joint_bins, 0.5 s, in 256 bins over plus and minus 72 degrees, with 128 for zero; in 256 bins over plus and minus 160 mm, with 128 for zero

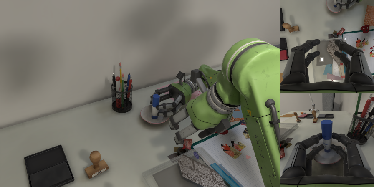R joints 50 7 36 32 114 -118 22, 521 -354 50, 62 75 -24, 77 -64 0, 19, tips 18 -17 147, 18 17 146, -18 16 146, -18 -16 146. L joints -43 7 18 117 117 156 -164, 402 -121 181, 29 -34 -90, -79 -61 -2, 37, tips 18 27 147, 18 -27 147, -18 -29 146, -18 29 147. Torso joints 657. Camera 422 312 566, 20 -80 -56, -96 -26 3

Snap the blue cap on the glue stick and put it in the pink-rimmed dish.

128 128 128 128 128 128 128 67 128 107 134 127 155 138 127 156 139 127 100 137 128 128 128 128 128 128 128 75 128 128 128 128 128 128 128 128 128 128 128 128 128
